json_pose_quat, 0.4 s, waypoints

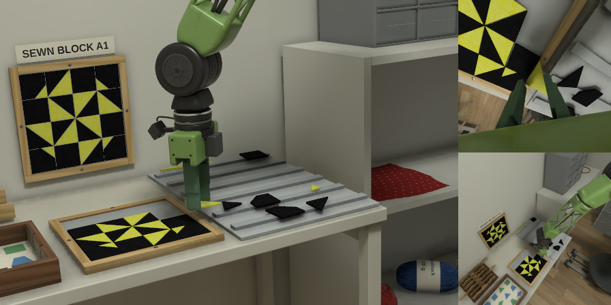R 856 131 40, 0 0 -100, 18 -98 0, 34. Base. Camera 241 1071 442, 49 -83 -27, -87 -49 -5
{"arm": {"position": [0.856, 0.131, 0.040], "rotation": [0.002, -0.996, -0.091, 0.001], "gripper": 0.034}, "base": [0.000, 0.000, 0.000]}

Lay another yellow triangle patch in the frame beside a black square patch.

{"arm": {"position": [0.919, 0.140, 0.037], "rotation": [0.002, -0.995, -0.100, -0.003], "gripper": 0.030}}
